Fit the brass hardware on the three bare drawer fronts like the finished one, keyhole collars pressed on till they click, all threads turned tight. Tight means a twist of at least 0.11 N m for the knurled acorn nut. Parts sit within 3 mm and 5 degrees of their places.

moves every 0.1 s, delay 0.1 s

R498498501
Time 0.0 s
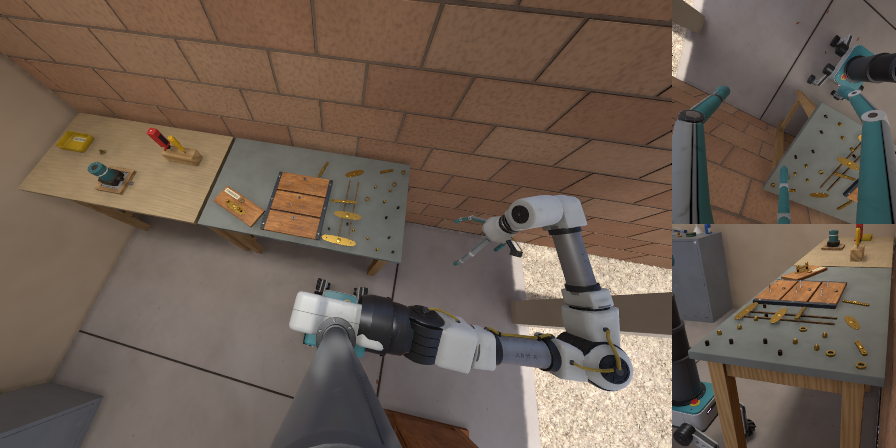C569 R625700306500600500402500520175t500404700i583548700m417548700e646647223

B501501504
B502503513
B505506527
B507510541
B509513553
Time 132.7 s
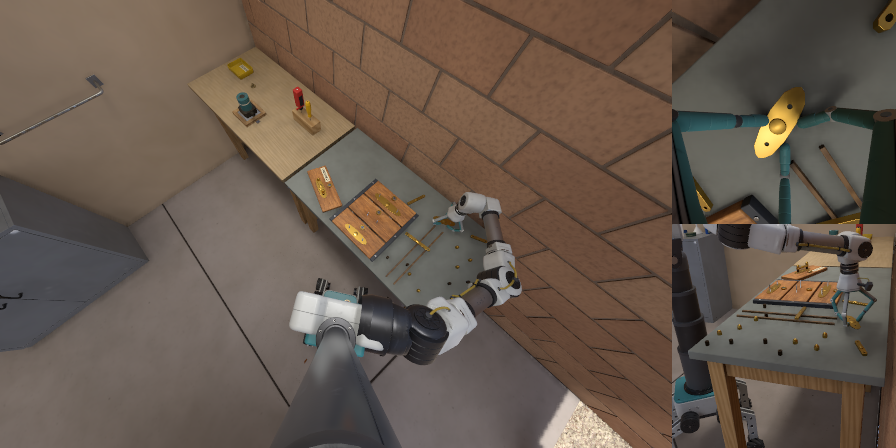C569 R643783359502600505464505407041t500470671i521513669m478514669e633687268

R448469500500507500500
R434468501500509500500
R423471501500510500500t500507497i499495499m501495499
R418474501500510500500e492508511
R416478501500511500500e489511515
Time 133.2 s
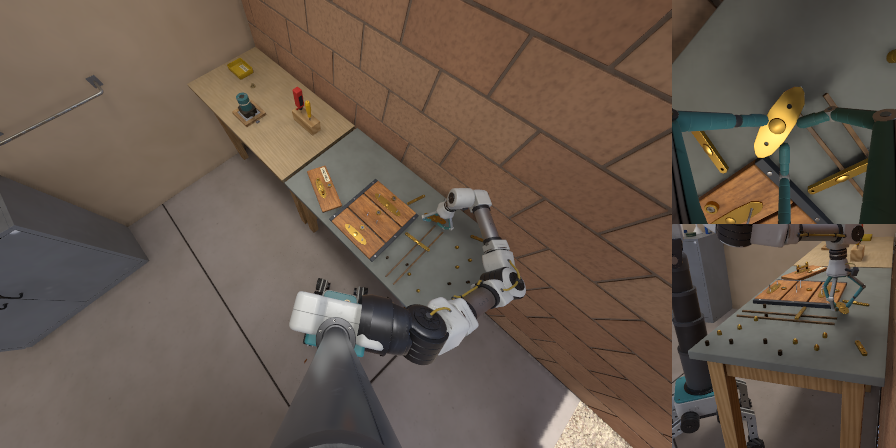C569 R622772359503600505455506411041t500470671i521513669m478513669e633686269

R415480501499511501500
R414483501499511501500
R414484501499511500500
R413487500500510500500
R413489500500510500500
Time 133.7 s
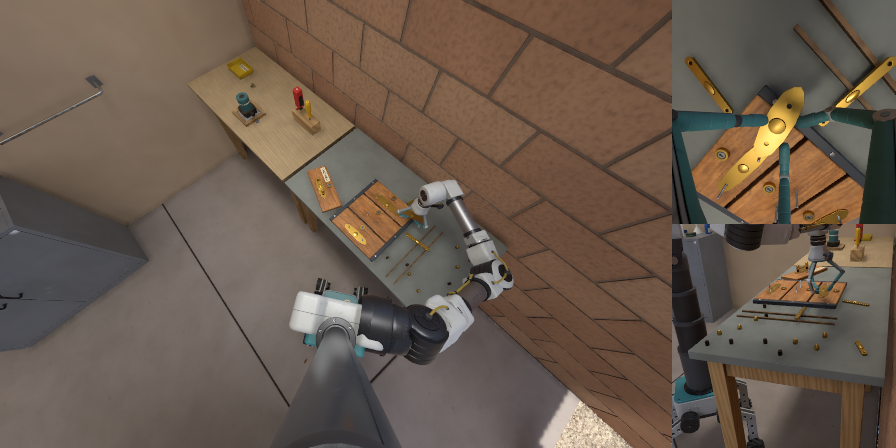C569 R590766360503600504442505418041t500470671i521513669m478513669e626691278

R413492501500510500500i500495500m500495500
R415494501500511500500
R422498501500510500500
R431502501500509500500
R445506500500507501500
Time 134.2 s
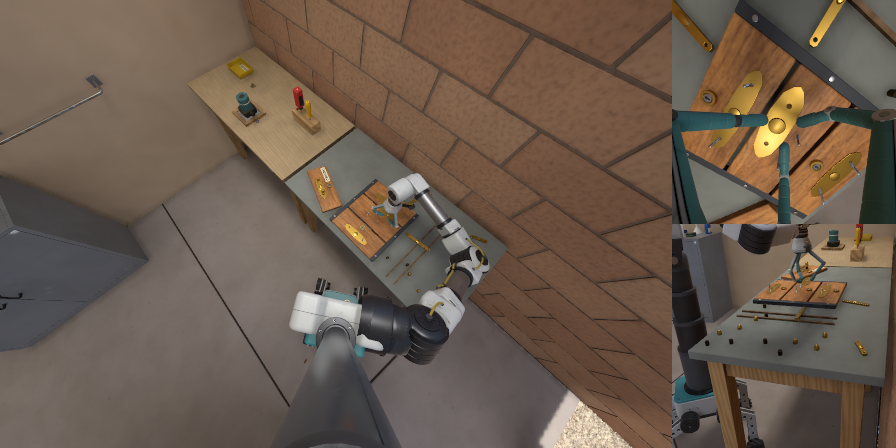C569 R560764360504600503432505427041t500470671i521513670m478513670e613698291

R459509500500505501500
R474509499
R485508499500502500500
hold
hold
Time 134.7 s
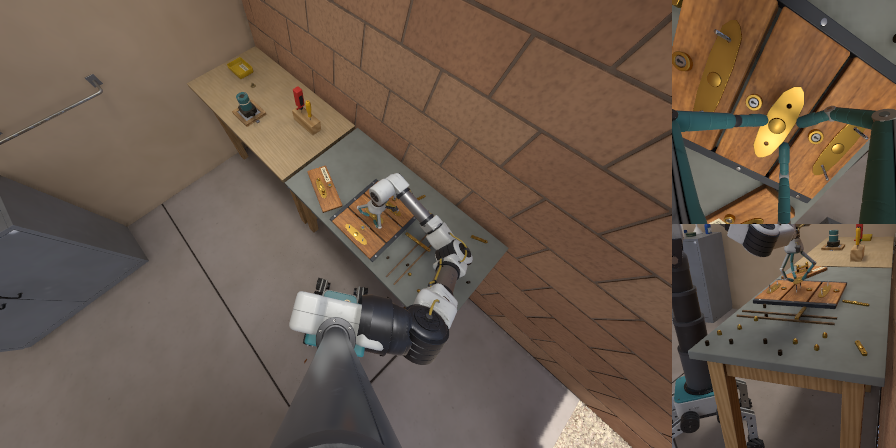C569 R547767360504600503428505431041t500470671i521513670m478513670e607701295

hold
hold
hold
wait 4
R499499499501500500500
hold
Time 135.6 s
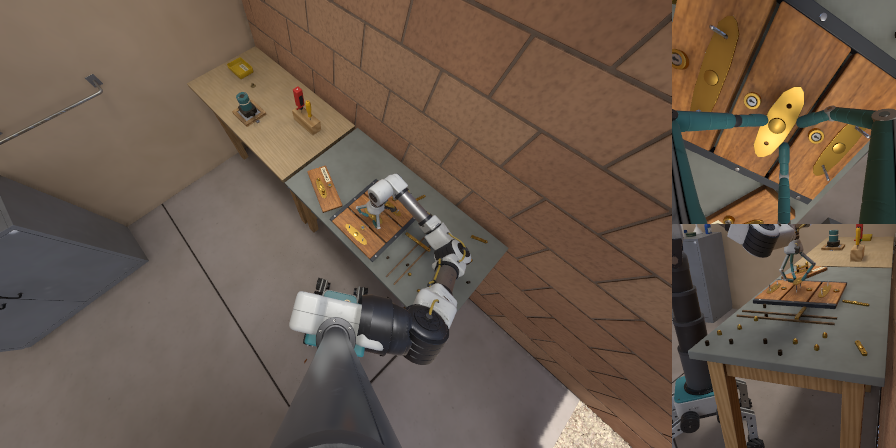C569 R547768360504600503427505431041t500470671i522513670m478513670e607701295

R499501499502501501500
R499503499
R499505499
R498506499
R498506499
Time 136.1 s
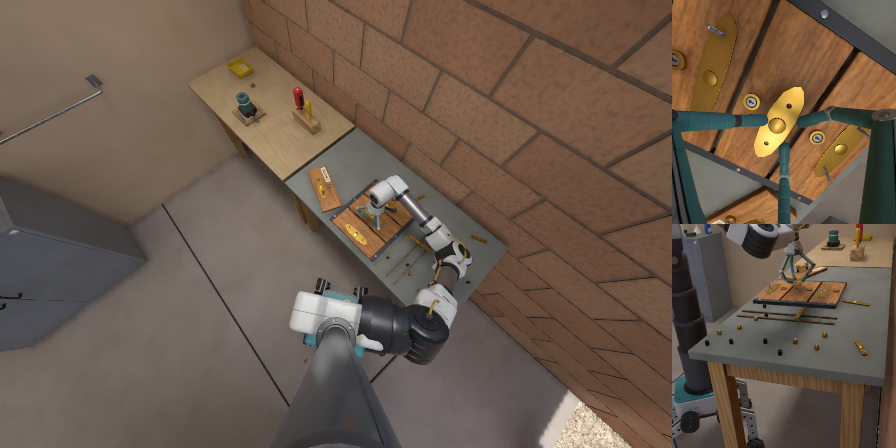C569 R547769360503600505427505432041t500470671i522513670m478513670e607702294

R498507499
R499507499
R499507499
R499507499
R499507499
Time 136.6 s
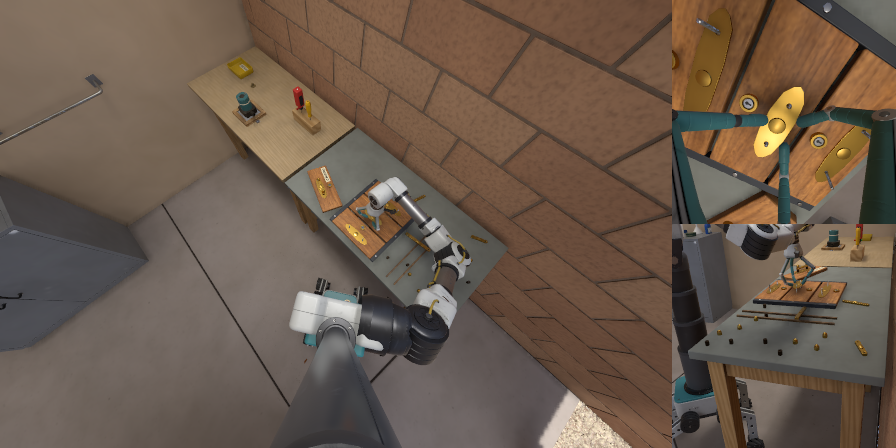C569 R546772360503600505427505432041t500470671i522513670m478513670e607703293

R499507499
R499506499
R499506499
R499506499
R499507499
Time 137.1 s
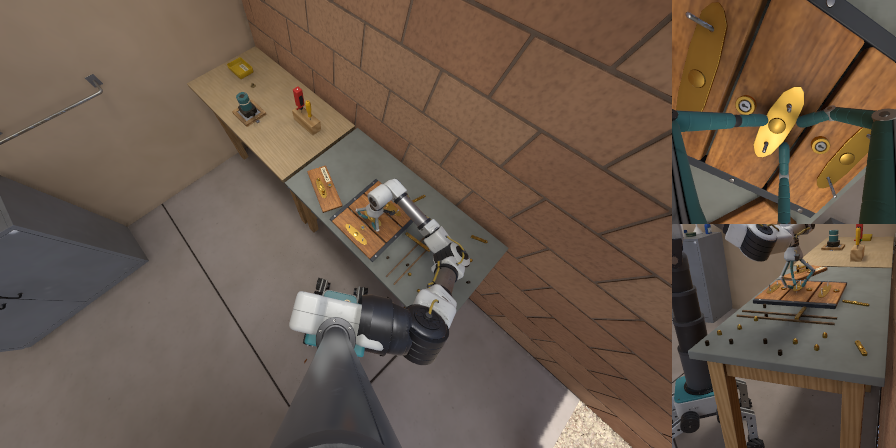C569 R547775360503600505427505432041t500470671i522513670m478513670e606704292

R499506499
R499505499
R499503499
hold
hold
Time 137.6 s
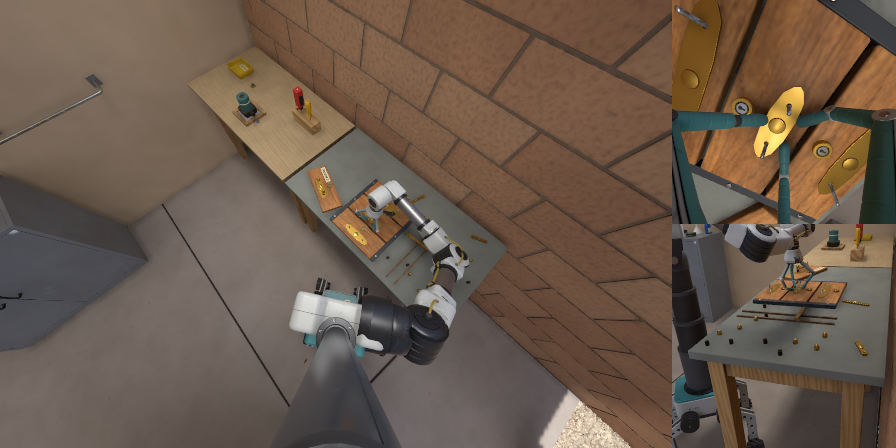C569 R547778360503600505427505432041t500470671i522513670m478513670e606705292

hold
R499499500t500506498i500496499m500496499
Rt500502499i500498499m500498499
Rt500500501i501500500m499500500
Rt500499504i501501500m499501500
Rt500498507i502502500m498501500
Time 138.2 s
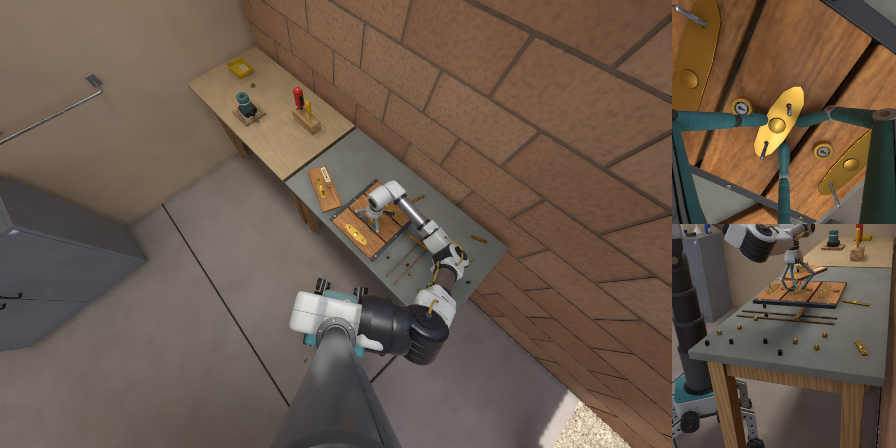C569 R547778360503600505427505432042t500470672i522513670m477513670e606705292

R499499499t500497508i502502500m498502500
Rt500496507i502501500m498501500
Rt500495506
R499503499t500495509i503501500m497501500
R499500499t500495510
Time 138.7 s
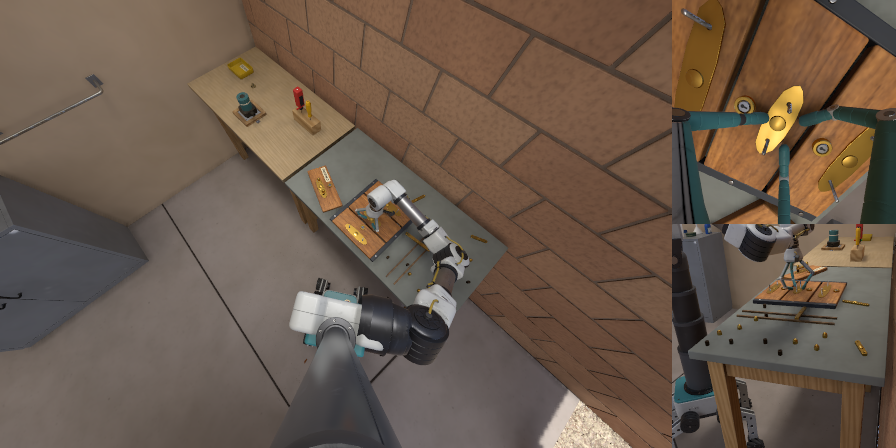C569 R547776361503600506427506432046t500471680i525515670m474515670e606704293

R499498499t500495509
R499500499t500491508
Rt500491506
R500503499t500490505
Rt500489503
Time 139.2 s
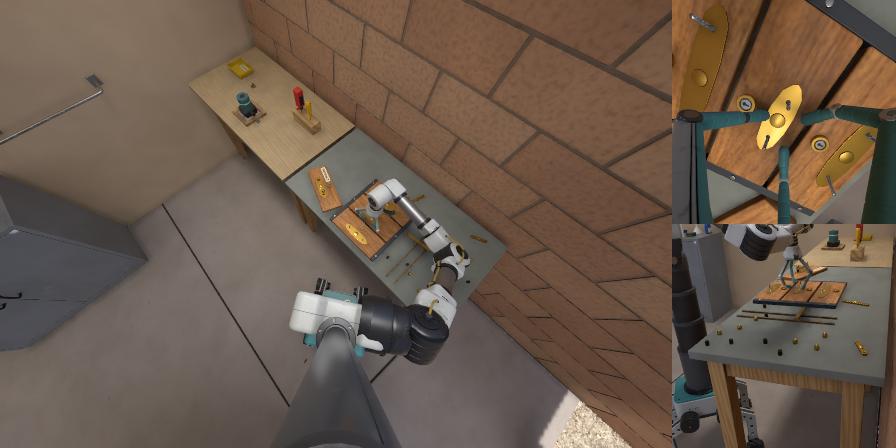C569 R546774361503600506427507432049t500469688i527516670m473516670e607704294

Rt500489503
Rt500489502
Rt500489507i503502505m497502505
R500499499t500489507i505503511m496503511
R500494500i503502509m497502509
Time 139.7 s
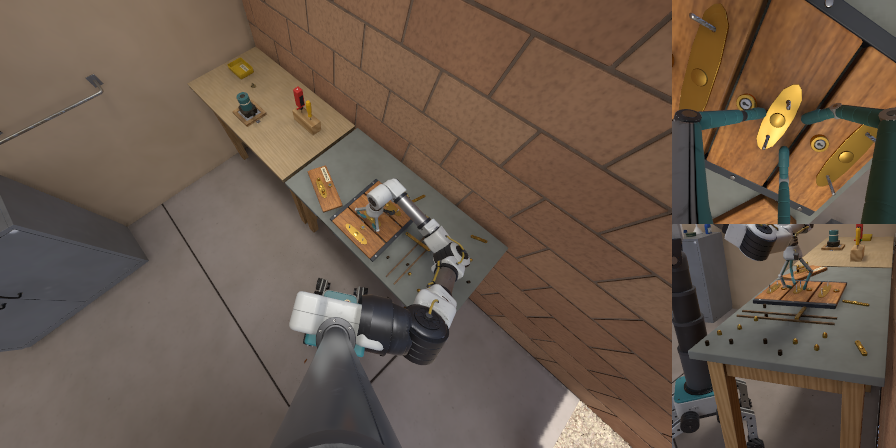C569 R547773361503600506427507432059t500463693i531518676m469518676e607703294

R501486500i500500504m500500504
R501476500t500493502
R501465500
R500461499t500498500
R498464499t500506494
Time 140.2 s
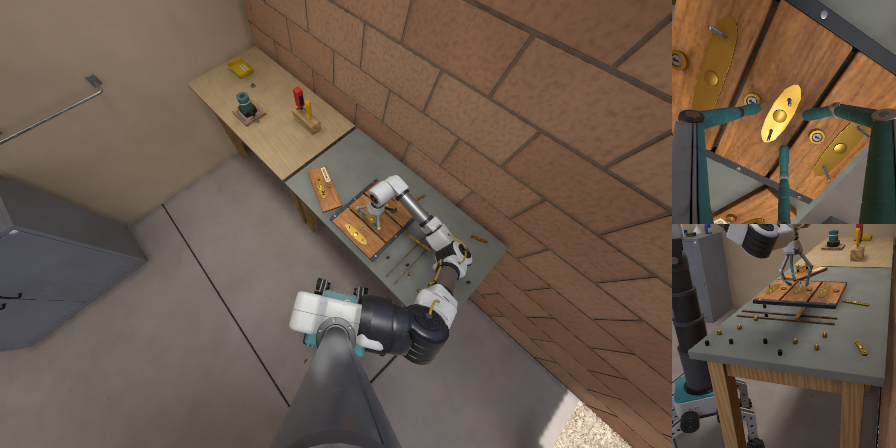C569 R547765360503600505427505432066t500454696i531518680m469518681e608700294

R498470499t500509490
R498478499t500508488
R499485499t500505491
Rt500502495
hold
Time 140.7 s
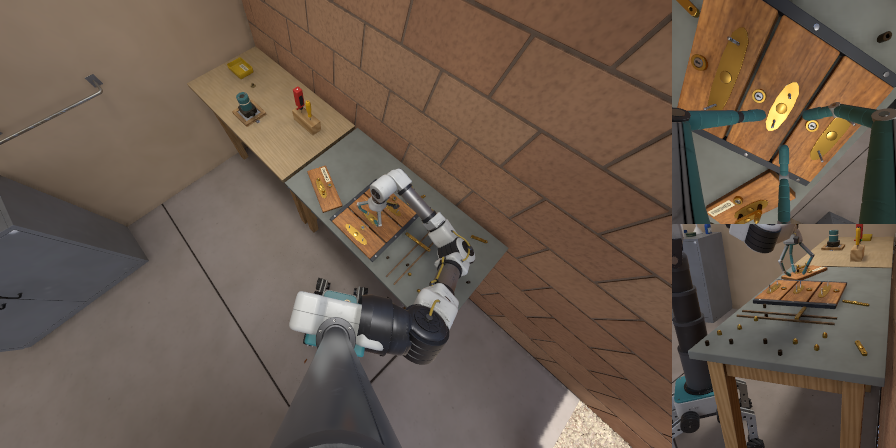C569 R547757360503600505427505432058t500465681i531518680m469518681e608698296

Rt500500499
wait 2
Rt500498502i501501502m499500502
Rt500485510i512507510m488507510
Rt500463518i530517518m470518518
Rt500454516i537521516m463521516
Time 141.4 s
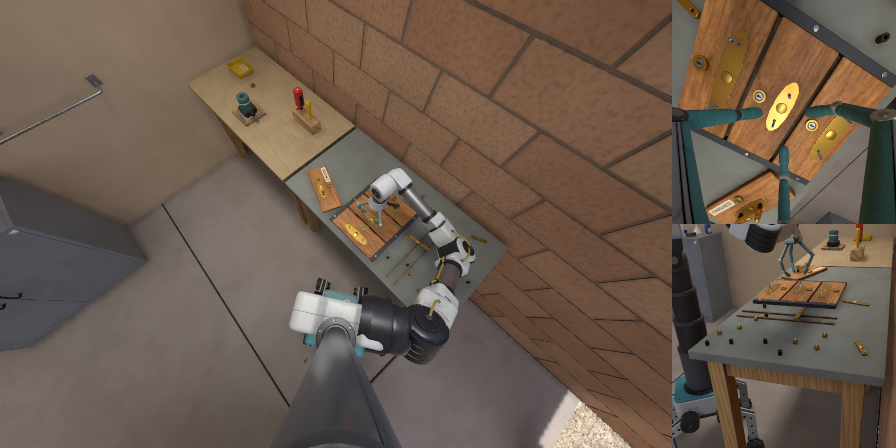C569 R547757360503600505427505432080t500453688i540523688m460523689e608697296

Rt500464508i530517508m470517508
Rt500480501i521512501m479512501
Rt500490499
hold
hold
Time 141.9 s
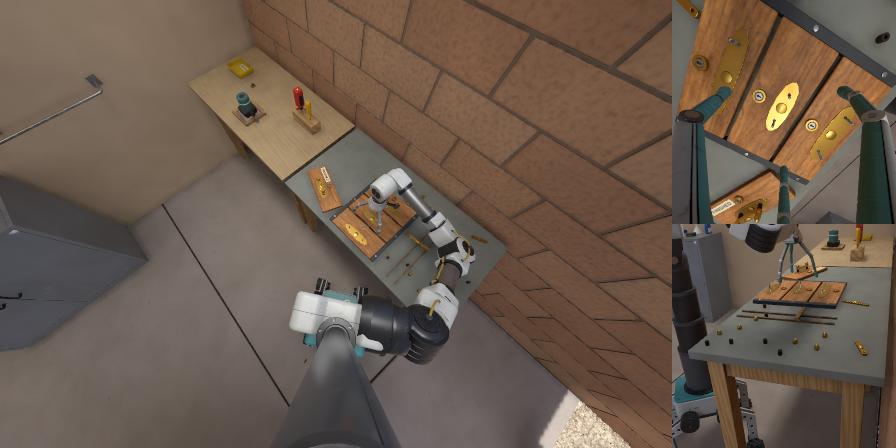C569 R547757360503600505427505432175t500404700i583548700m417548700e608697296

R504495495t500505500i496498500m504498500
R511492490t500511500i491495500m509495500
R524491481t500512500i491495500m509495500
R537492473499500500500t500511499i491495499m509495499
R551495463t500511500i491495500m509495500
R562497456t500512500i491494500m509495500
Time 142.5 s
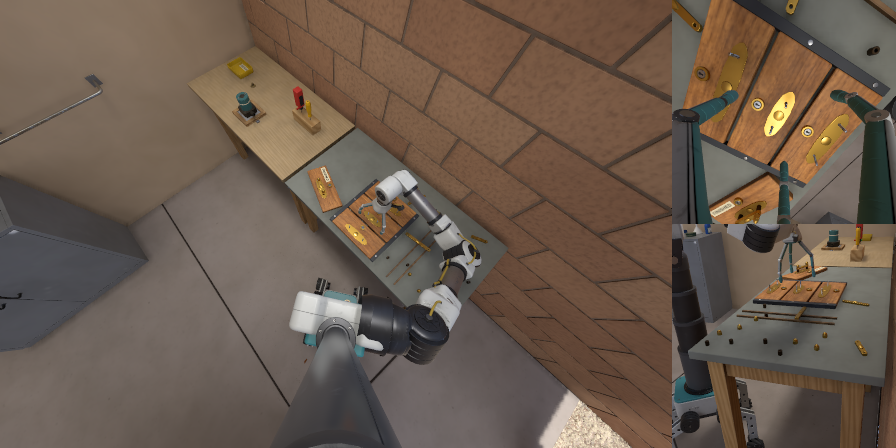C569 R554755355503600505427505432148t500420699i570541700m430541700e617695288

R570499450t500513500i490494500m510494500
R573500447499500500500t500512500i490494500m509494500
R574501446t500512500i490495500m509494500
R574502446498500501500t500512500i490494500m510494500
R574503447t500512500i490494500m510495500
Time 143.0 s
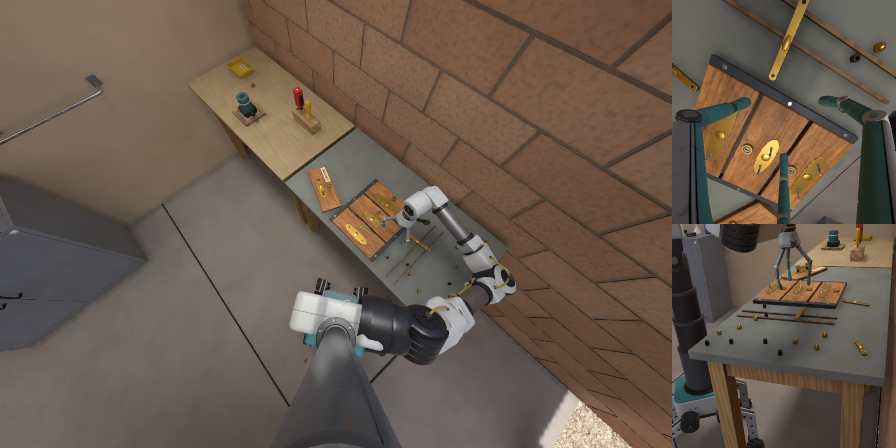C569 R581755337502600504427504432110t500441700i554531700m445531700e636687262

R574504447t500512500i490494500m510495500
R573505447t500512500i490494500m510494500
R573505447499500500500t500512500i490494500m510494500
R574506447t500512500i490494500m510494500
R574506447t500512500i489494500m511494500
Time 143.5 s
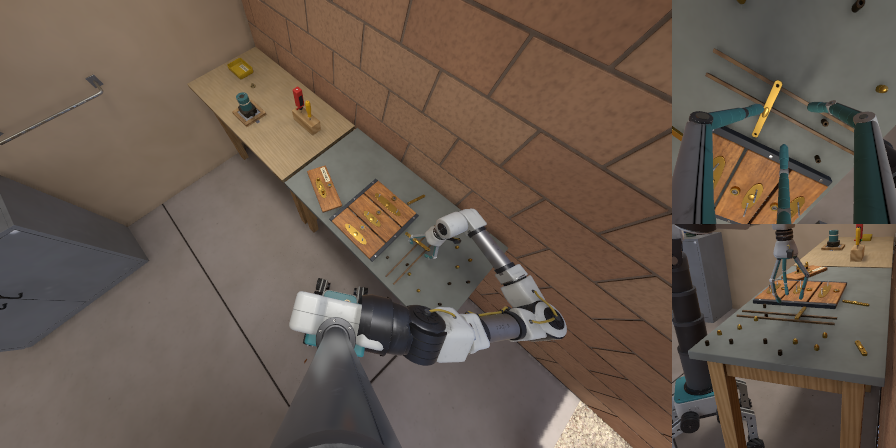C569 R609757317501600502427502432071t500462700i538522700m461522700e645667234

R574508447499500500500t500512500i489494500m511494500
R574508447t500512500i489494500m511494500
R574510447t500505500i489494500m511494500
R574511448499501500500t500505500i495497500m510494500
R568512452t500505498i495497498m505497498
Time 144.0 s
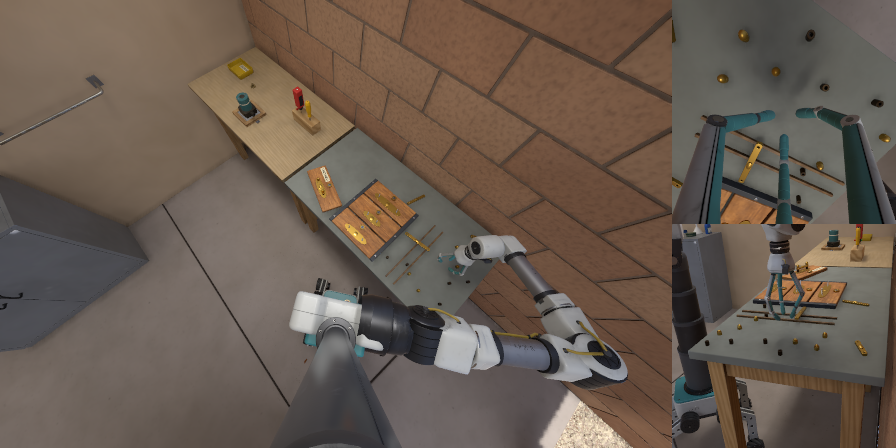C569 R637761298500600501427501432034t500478700i520512700m479512700e645644218

R560512458t500502500i498499500m502499500
R547512466500500500500t500502500i496498499m504498499
R535511474t500505499i492495498m509495498
R522510483t500500501i500499500m500499500
R512508490t500497501i502501501m497502501
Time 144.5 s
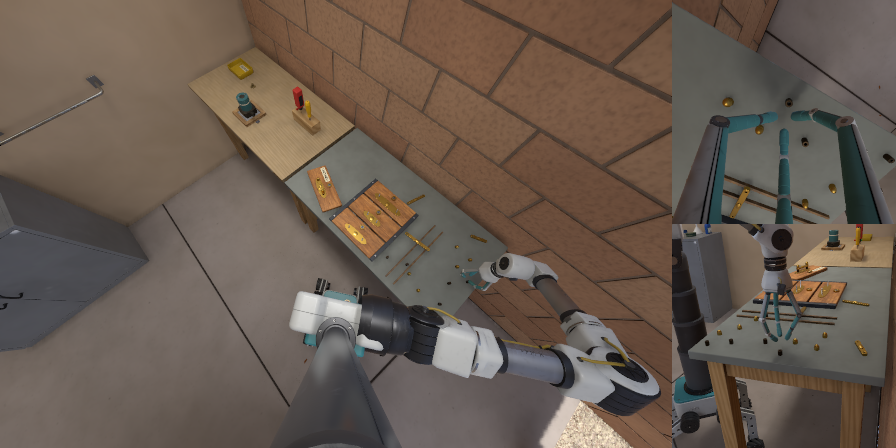C569 R657766284500600500427500432016t500485698i513507698m488507698e643637215

Rm495503502
R501502498i501501501
hold
hold
hold
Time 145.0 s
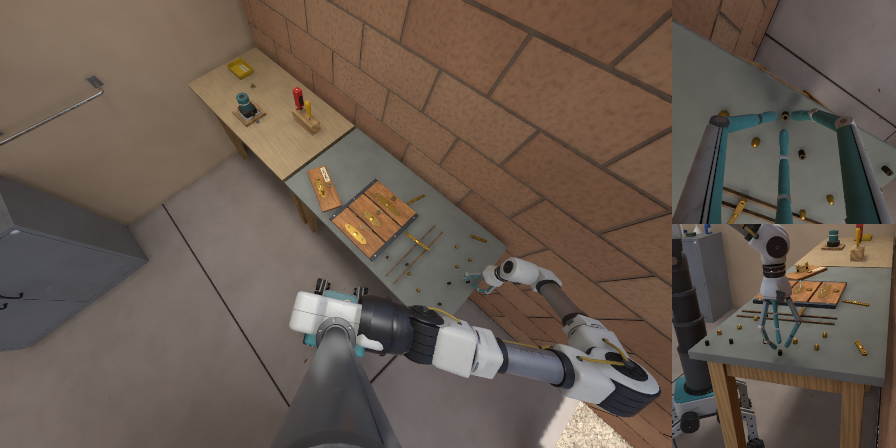C569 R660768282500600500427500432026t500481700i517510700m483510700e643638215

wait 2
R498503499499500500500
R497507498
R497512498
R497514498
R498513499
R498511499
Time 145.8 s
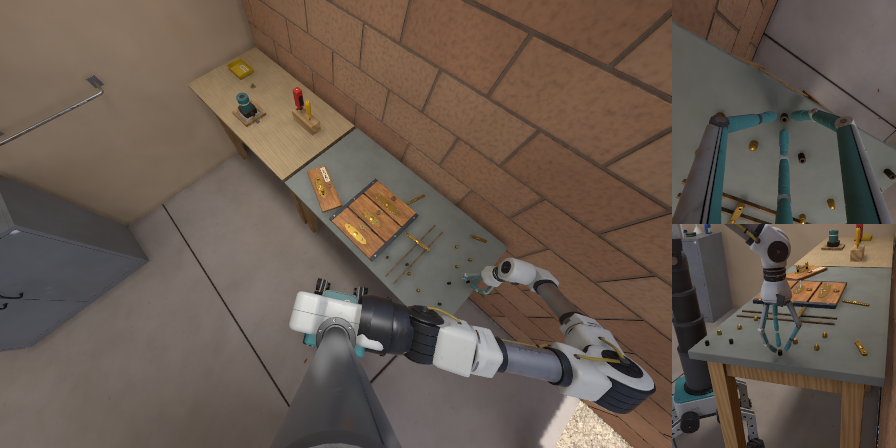C569 R659772282500600500427500432026t500481700i517510700m483510700e644640216

R499507499
R498505499
hold
hold
hold
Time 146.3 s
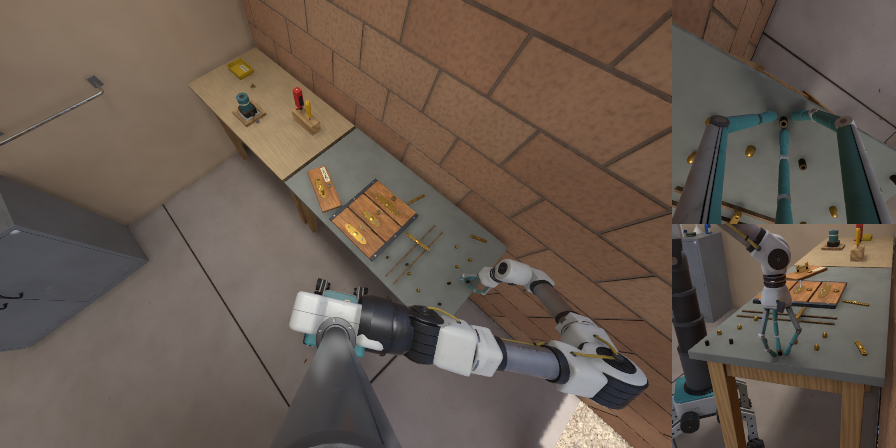C569 R659775282500600499427499432026t500481700i517510700m483510700e644642217

hold
Rt500505500i495498500m505497500
hold
Rt500505500i495497500m505497500
Rt500505500i496497500m505497500
Rt500505500i496497500m505497500
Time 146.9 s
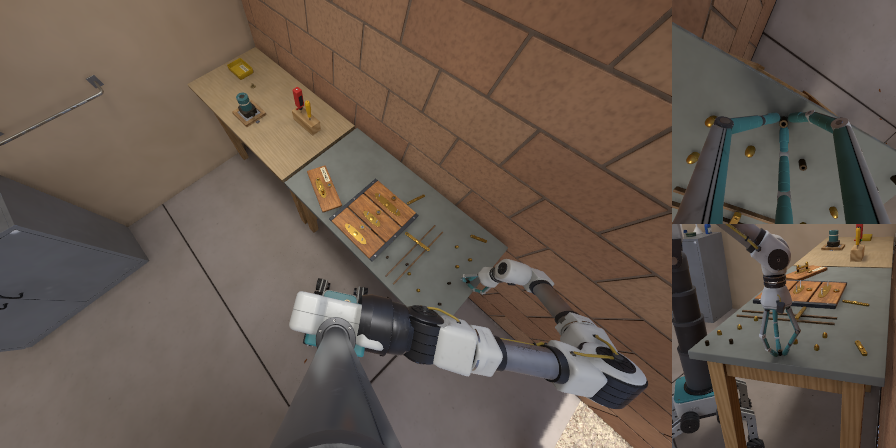C569 R659775282500600500427500432012t500487700i511506700m489506700e644642217

Rt500502500i495497500m505497500
Rt500504499i495497498m505497498
Rt500508496i490494495m510494495
Rt500513495i486492493m514491493
hold
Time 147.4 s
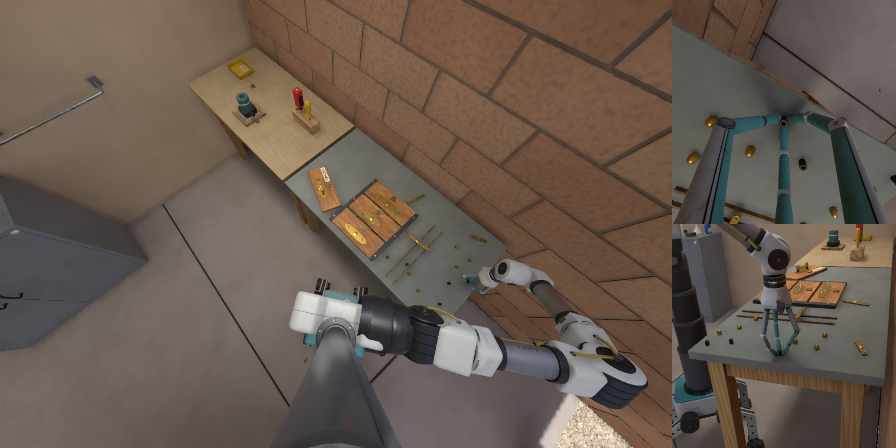C569 R659775282500600500427500432008t500489699i509505699m491506700e644642217

Rt500511496
Ri488492495
hold
hold
R496492503
R491486508
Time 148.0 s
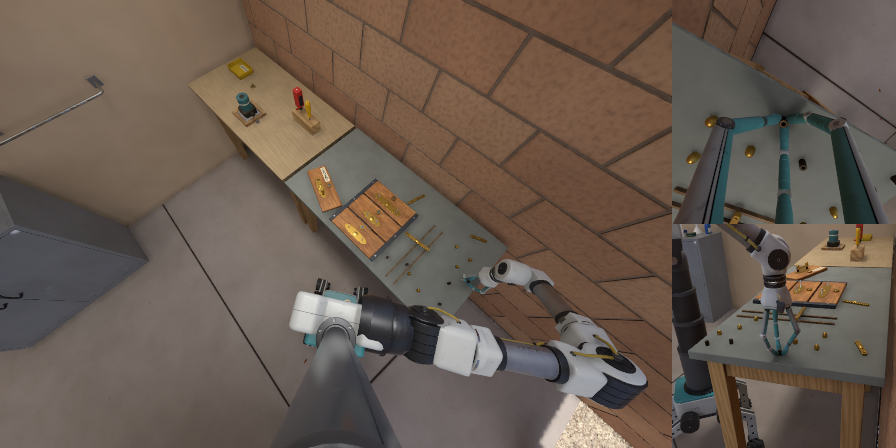C569 R659775282500600500427500432008t500489699i509506699m492506700e644642217

R482480519
R472478530
R459478544
R450479555
R444480563
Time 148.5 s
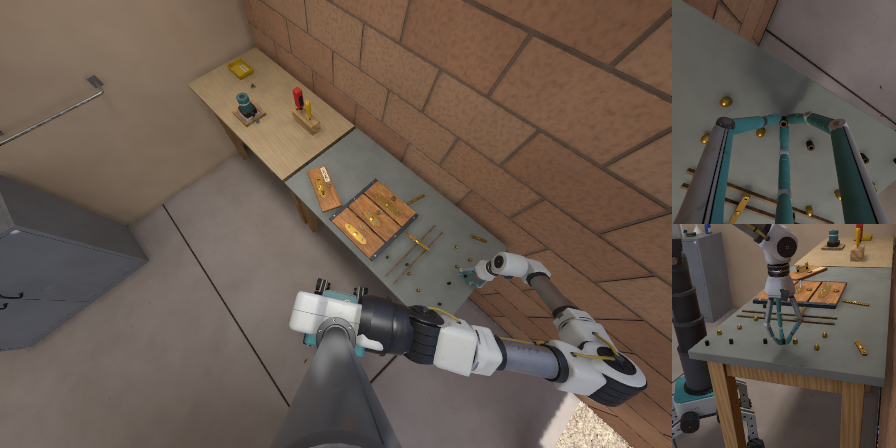C569 R651768291500600500427500432008t500489699i509506699m492506700e645646219

R441482567i488491495m513490494
R440484568e500559544
R439486569
R438487569
R438489569
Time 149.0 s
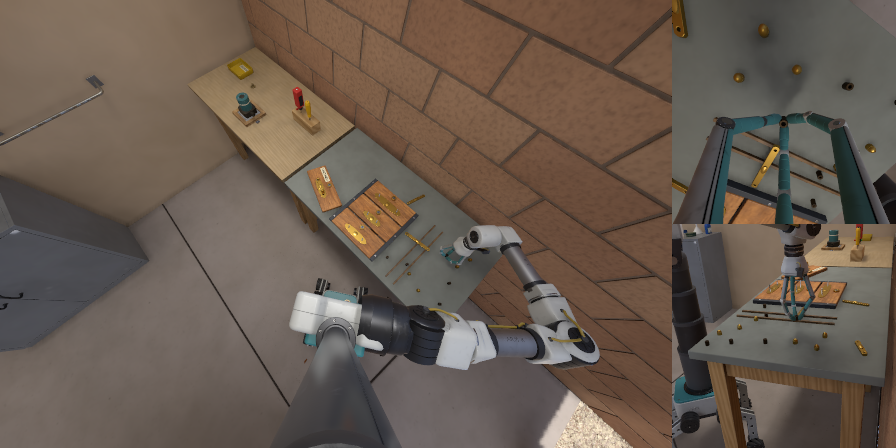C569 R629763316500600500427499432008t500489699i509505699m492505700e645668235

R438490569500499499500
R438491569
R438491569
R437492569
R437493569
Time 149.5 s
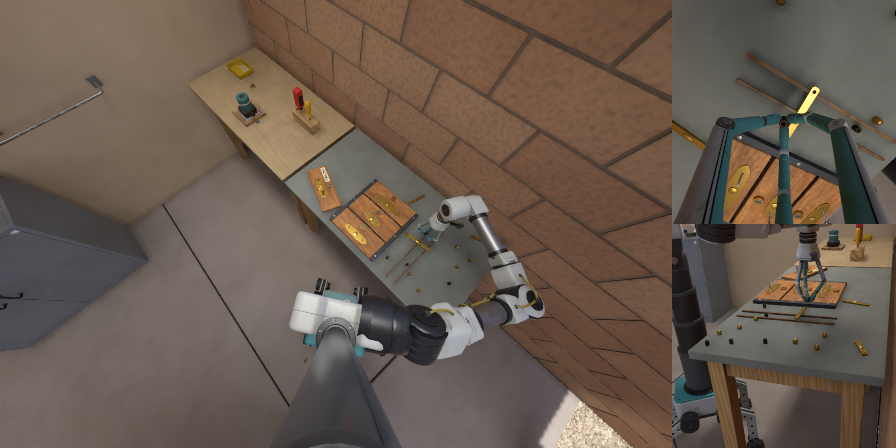C569 R606760342500600499427499432008t500489699i509505699m492505700e636685263

R437493569
R438494568
R438495568
R438496568i489490495m512489494
R439498567
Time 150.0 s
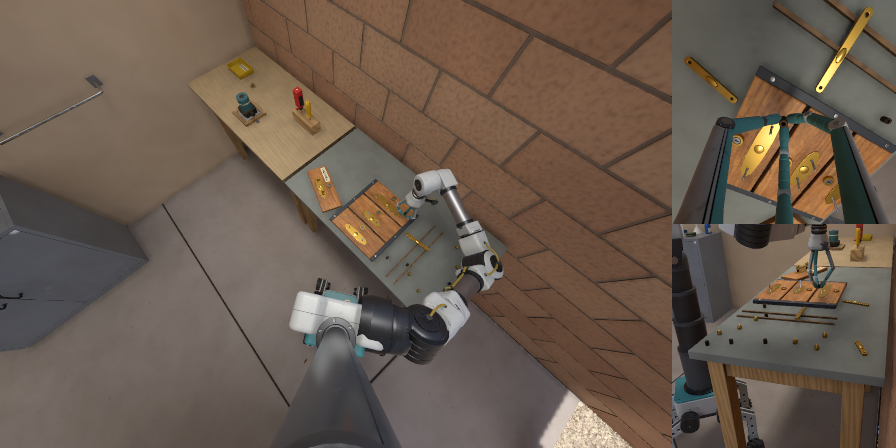C569 R583758368500600499427499432008t500489699i509505699m491505700e617691291

R443499562
R450500554
R460501543
R469501533
R479502522
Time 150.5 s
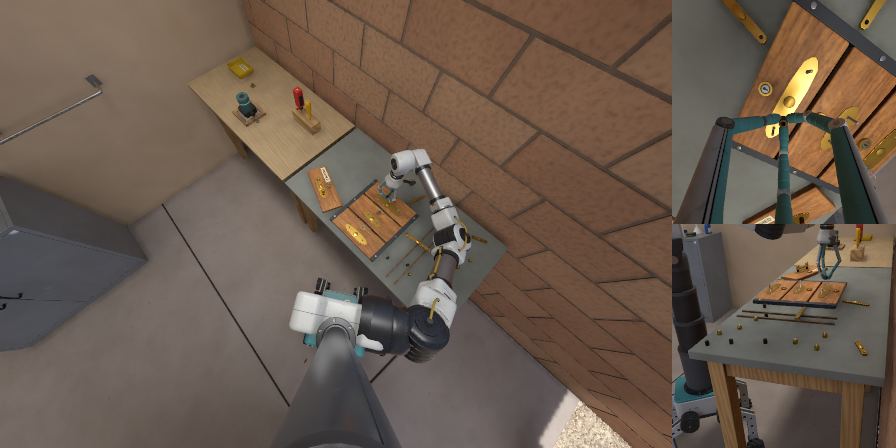C569 R564759390500600498427499432008t500488699i509504699m491505699e598688309

R487502513
R493502506
hold
hold
hold
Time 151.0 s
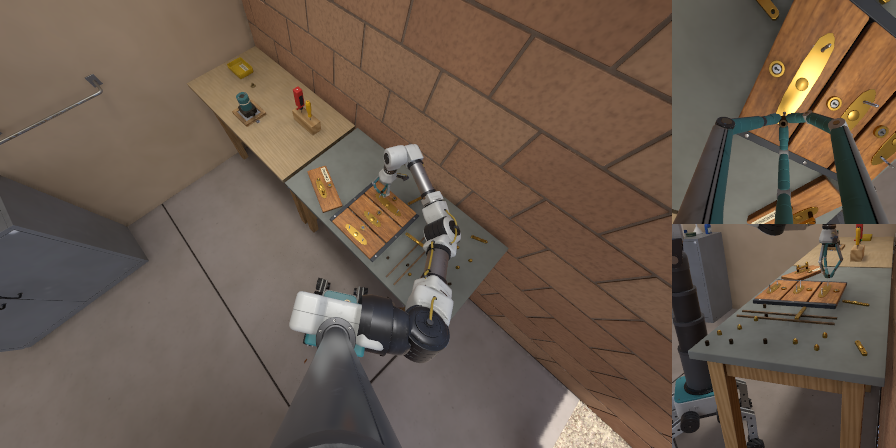C569 R560760394500600499427500432008t500488699i509504699m491505699e594688312

hold
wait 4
R498499498
R497500497500499500500
R497502497
R497504497
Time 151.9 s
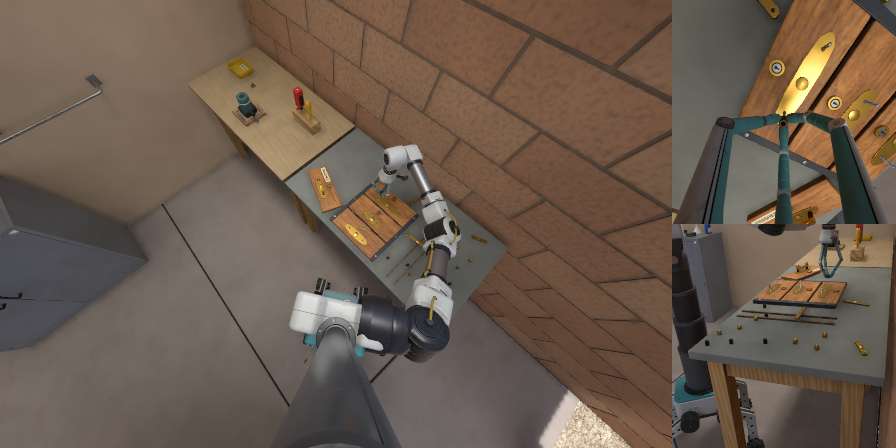C569 R560760394500600499428500431008t500488699i509504699m491505699e594688312

R498506498
R499507499
R499507499
R499507499
R498507499
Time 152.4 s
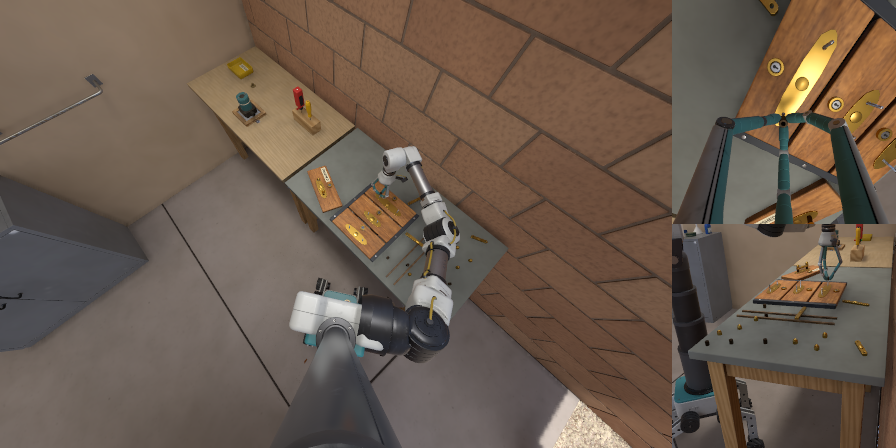C569 R560763394500600499428500431008t500488699i509504699m491505699e594689311

R499507499
R499507499
R499506499
R499506499
R499506499
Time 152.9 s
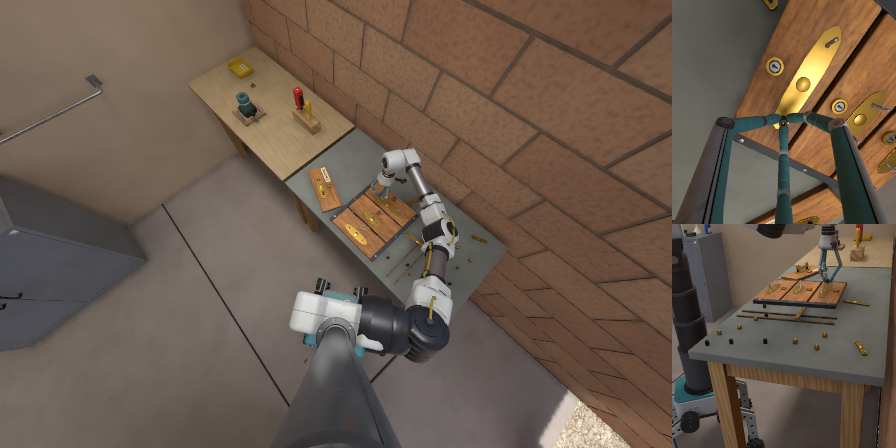C569 R560766394500600499428500431008t500488699i509504699m491505699e593690311

R499507499
R499507499
R499506499
R499505499
hold
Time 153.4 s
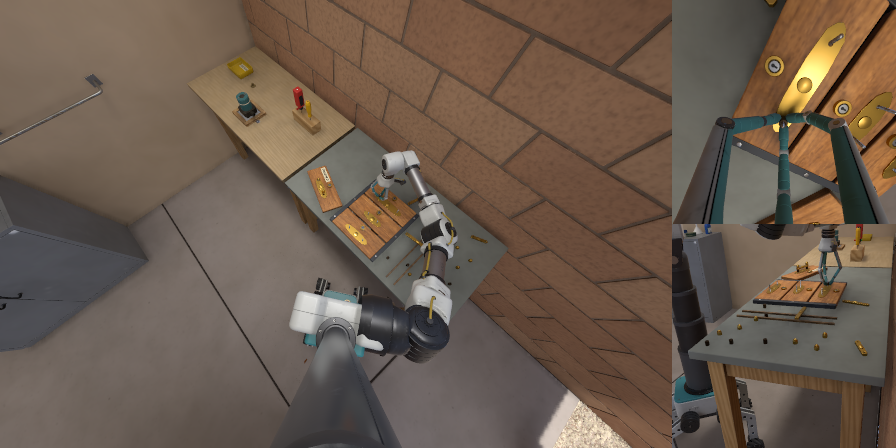C569 R560769394500600499428500431008t500488699i509504699m491505699e593691311

hold
hold
Ri488492495m511489494
hold
hold
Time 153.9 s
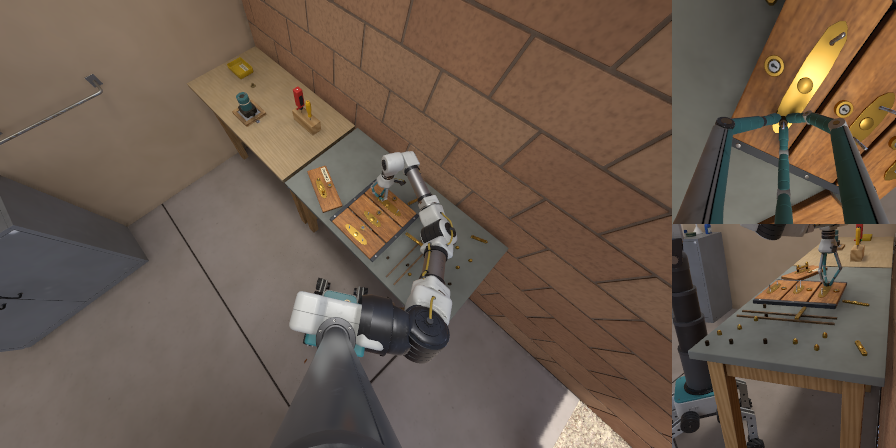C569 R560770394500600499428500431008t500488699i509505699m491504699e592691311

Rt500508498i492494497m508492496
Rt500502499i498498499m503498499
Rt500499500i501500500m500501500
Rt500499500i501501500m499501500
Rt500499500i502501500m498501500
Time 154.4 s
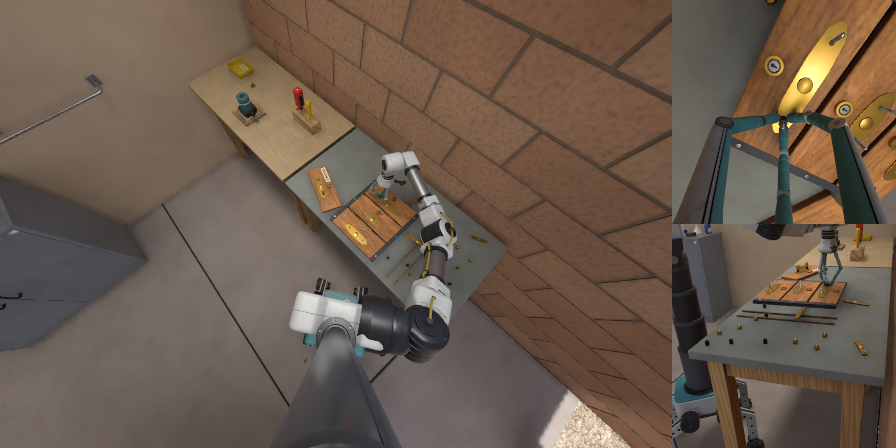C569 R560770394500600499428500431012t500486700i510505699m490505700e592691311

Rt500498500i502501500m498501500
Rt500496500i503502500m497501500
Rt500498500i503502500m496502500
Rt500499500m497502500
hold
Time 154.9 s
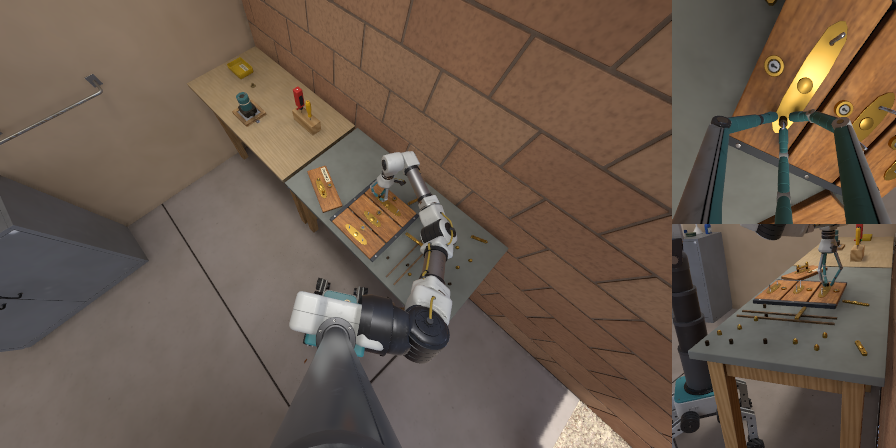C569 R560770394500600499428500431021t500483700i514508699m485508700e592691311

Ri501501500
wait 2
R500492497t500498500i502501500m498501500
R502484494
R509476485m499501500
R516472473
R527473457
